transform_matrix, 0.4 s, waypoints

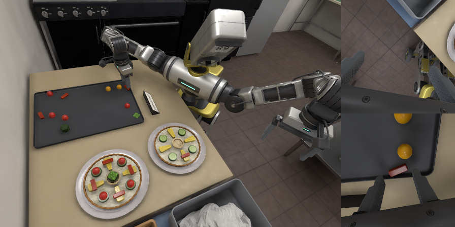R 222 -288 48, -11 5 -99, -42 -91 0, 47. L 292 413 235, 0 0 -100, 0 -100 0, 110. Base. Camera 772 232 675, -61 -27 -74, -54 83 14
right matrix: 0.900 -0.423 -0.107 0.222 -0.420 -0.906 0.053 -0.288 -0.119 -0.003 -0.993 0.048; gripper: 0.047
left matrix: 1.000 0.001 0.002 0.292 0.001 -1.000 0.001 0.413 0.002 -0.001 -1.000 0.235; gripper: 0.110
base: 0.000 0.000 0.000

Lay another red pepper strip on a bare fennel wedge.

right matrix: 0.895 -0.431 -0.111 0.224 -0.429 -0.902 0.045 -0.289 -0.120 0.007 -0.993 0.025
left matrix: 1.000 0.002 0.002 0.292 0.002 -1.000 0.001 0.412 0.002 -0.001 -1.000 0.235
